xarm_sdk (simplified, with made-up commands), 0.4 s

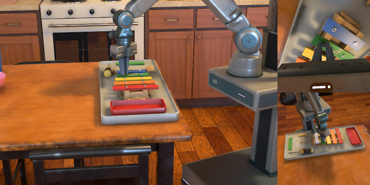R 600 -123 82, 0 0 -100, -96 -29 0, 10. Camera 1243 1421 630, -39 -85 -36, -91 42 -1
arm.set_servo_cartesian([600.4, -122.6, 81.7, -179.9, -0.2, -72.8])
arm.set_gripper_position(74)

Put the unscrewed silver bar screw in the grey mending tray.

arm.set_servo_cartesian([600.6, -122.6, 81.6, -180.0, -0.2, -16.3])
arm.set_gripper_position(0)
